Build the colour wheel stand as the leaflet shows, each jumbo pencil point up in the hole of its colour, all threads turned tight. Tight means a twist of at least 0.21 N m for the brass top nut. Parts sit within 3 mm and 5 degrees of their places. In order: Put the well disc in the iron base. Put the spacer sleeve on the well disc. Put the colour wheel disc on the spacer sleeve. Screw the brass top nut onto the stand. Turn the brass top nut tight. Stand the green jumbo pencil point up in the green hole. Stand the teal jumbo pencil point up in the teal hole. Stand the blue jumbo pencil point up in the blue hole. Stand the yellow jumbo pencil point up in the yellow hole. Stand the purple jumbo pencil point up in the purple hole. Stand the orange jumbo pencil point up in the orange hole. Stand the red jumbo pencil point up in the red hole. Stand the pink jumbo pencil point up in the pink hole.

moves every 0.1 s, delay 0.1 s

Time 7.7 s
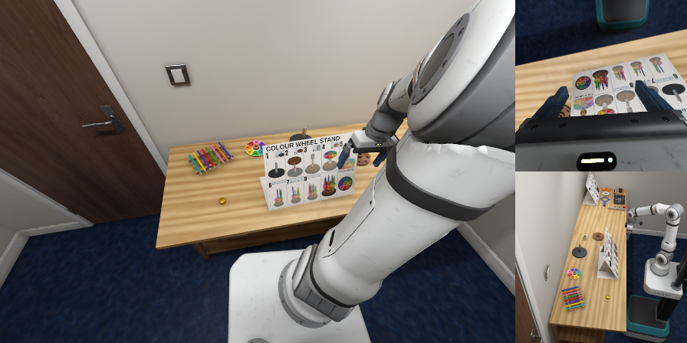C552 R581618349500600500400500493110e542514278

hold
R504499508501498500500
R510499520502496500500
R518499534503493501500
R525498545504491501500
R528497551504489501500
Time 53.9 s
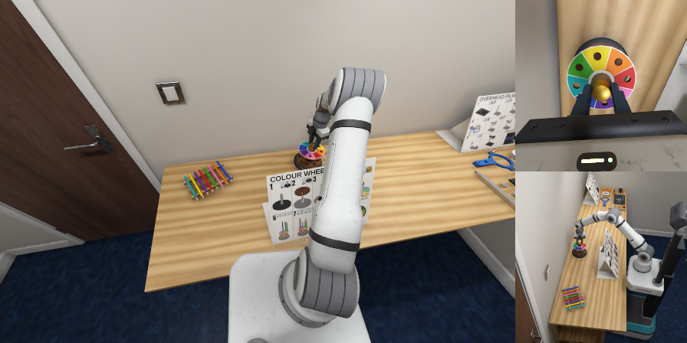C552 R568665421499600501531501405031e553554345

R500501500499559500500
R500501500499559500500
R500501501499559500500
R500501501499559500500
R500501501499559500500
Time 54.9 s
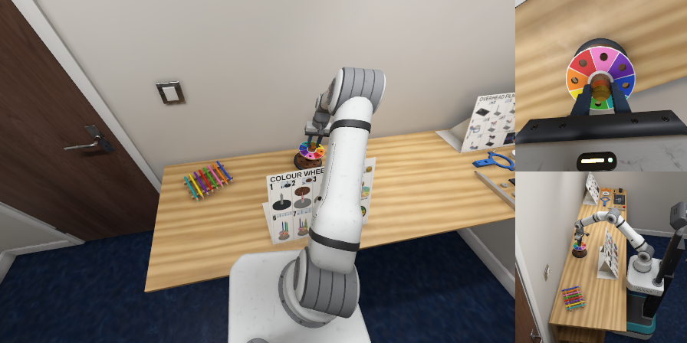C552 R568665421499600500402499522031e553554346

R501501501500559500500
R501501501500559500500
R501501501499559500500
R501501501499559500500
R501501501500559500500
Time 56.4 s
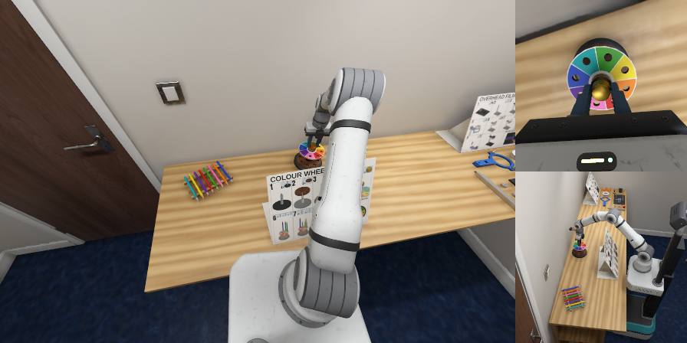C552 R568665421499600500600501498031e553555346

hold
R500502500500500500511
hold
hold
hold
R500499499500487500500
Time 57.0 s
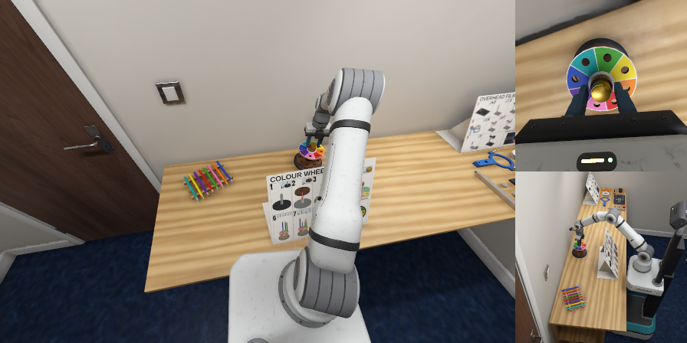C552 R568666421499600500600501498042e553555345

R500499500500465500500
R500499500500448500500
R500500500500443500500
R500500499500442500500
R500500500501442501500
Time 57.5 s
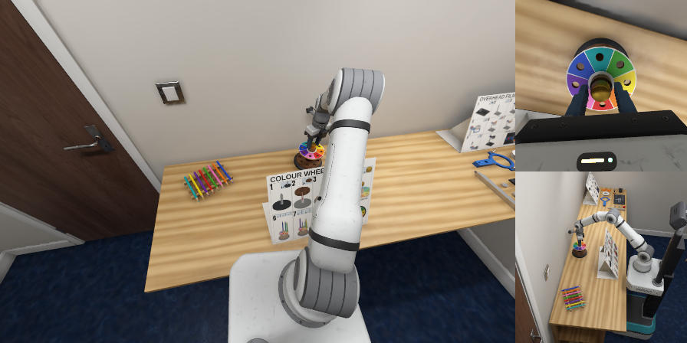C552 R568666421500600500582500557042e553555346

R500499500501441501500
R501499500500441500500
R500500500500442500500
R500500500500442500500
R500500499500442500500
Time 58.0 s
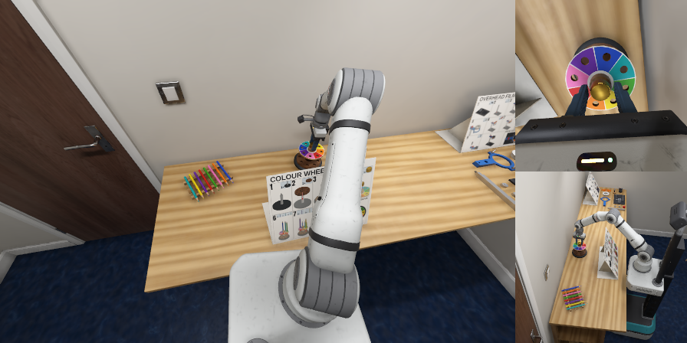C552 R568666421499600500491500600042e553555346

R500500499500442500500
R500500500500442500500
R500500500501441500500
R500499500501441501500
R500499500500442500500
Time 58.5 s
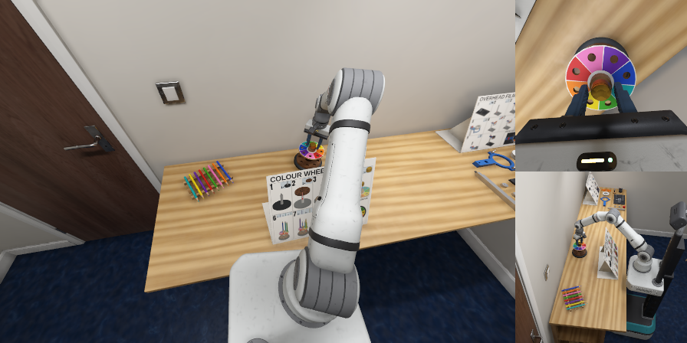C552 R568666421500600500409500541042e553555345

R500500500500442500500
R500500500500442500500
R500500499500442500500
R500500500500441500500
R500500500500441500500
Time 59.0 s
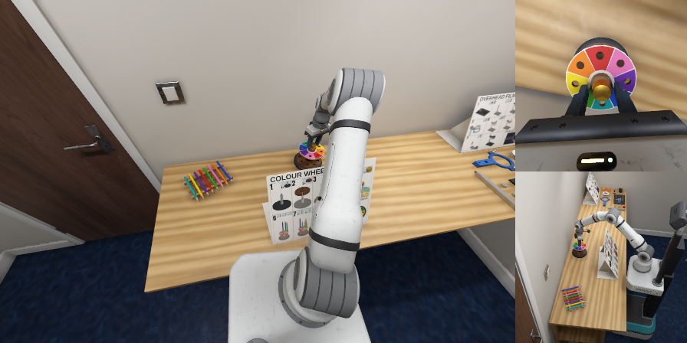C552 R568666421499600500419500442042e553555346

R500499500501442500500
R500499499501442500500
R500500499500442500500
R500500500500442500500
R500500501500441500500
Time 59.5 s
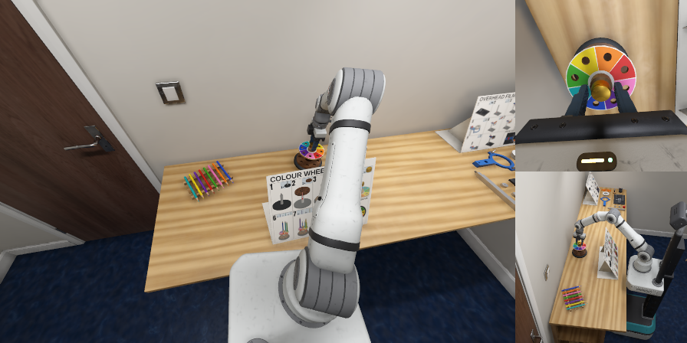C552 R568666421500600500510500401042e553555346

R500499500500441501500
R500500499500442501500
R500500500501455500478
R500500500501477500500
R500499500500493500500
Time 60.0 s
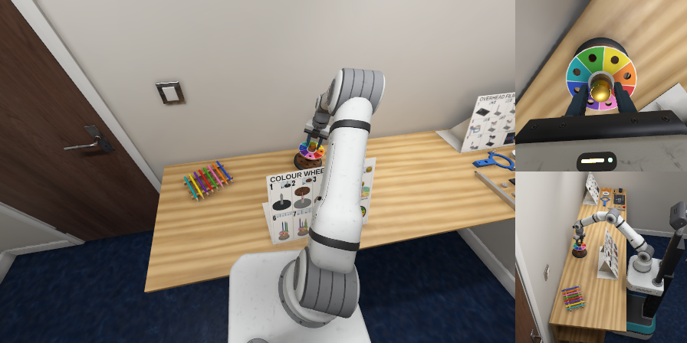C552 R568666421499600500589500454042e553555346

hold
hold
hold
R500500500500513500500
R500500500500535500500
